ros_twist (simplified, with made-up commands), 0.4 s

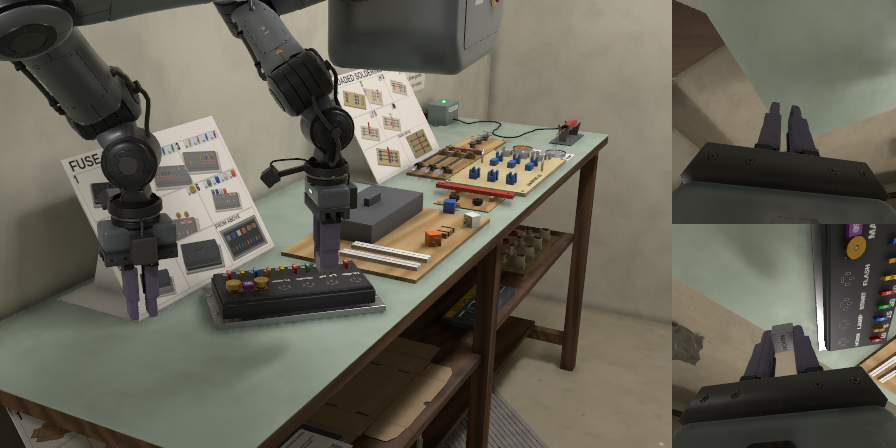R 144 -29 146, 0 1 -100, 59 -81 0, 27. L 301 260 152, 0 0 -100, -71 -71 0, 14. Base. Camera -324 1191 649, 33 -89 -33, -94 -35 1

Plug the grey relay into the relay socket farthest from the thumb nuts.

right_twist: {linear: {x: 0.000, y: 0.000, z: 0.000}, angular: {x: 0.00, y: 0.00, z: 0.00}}
right_gripper: {position: 0.000}
left_twist: {linear: {x: 0.000, y: 0.000, z: 0.000}, angular: {x: 0.00, y: 0.00, z: 0.00}}
left_gripper: {position: 0.014}
cmd_vel: {linear: {x: 0.000, y: -0.074}, angular: {z: 0.003}}
